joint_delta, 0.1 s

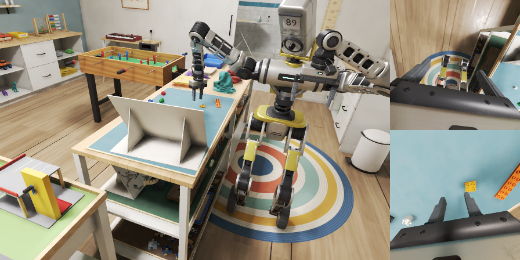R joints 152 49 74 122 72 42 -44, -60 -515 79, 0 0 -100, -82 58 0, 43. L joints 107 21 -70 91 -72 115 -104, 398 67 347, 0 0 -100, 0 -100 0, 110. Torso joints 354. Base. Camera 1310 -65 667, -82 -27 -50, -34 94 5

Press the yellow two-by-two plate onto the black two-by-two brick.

R487569470511586526390500 L499500500501499499500500 B500500500
